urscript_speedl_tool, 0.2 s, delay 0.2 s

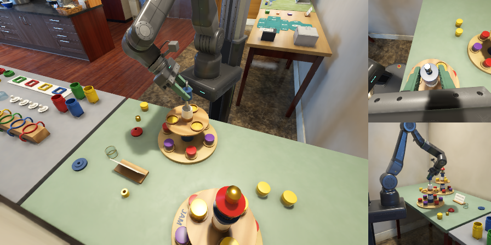R 2 364 501, 67 73 -13, -19 0 -98, 37. Base. Camera 626, -2 72 70, 100 3 0

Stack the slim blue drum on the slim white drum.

speedl(in_tool([-0.049, 0.000, 0.053, 0.00, 0.00, 0.00]), a=5)
rq_move(192)
set_base([0.000, 0.000, 0.00])
